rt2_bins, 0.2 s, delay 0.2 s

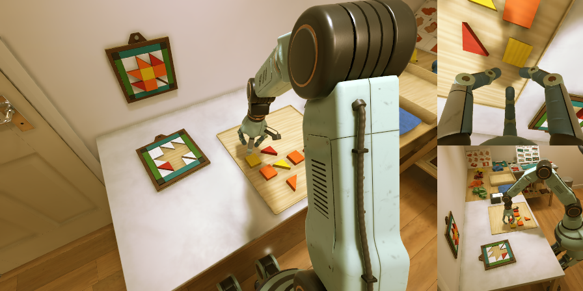R 442 -146 69, 0 1 -100, 14 99 1, 36, tips 0 -26 146, 23 13 147, -23 13 146. Base. Camera 45 177 664, 58 -27 -77, -43 -90 0

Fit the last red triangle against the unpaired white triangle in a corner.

0 123 109 114 128 128 128 190 128 128 128 128 128 128 128 128 128 128 128 128
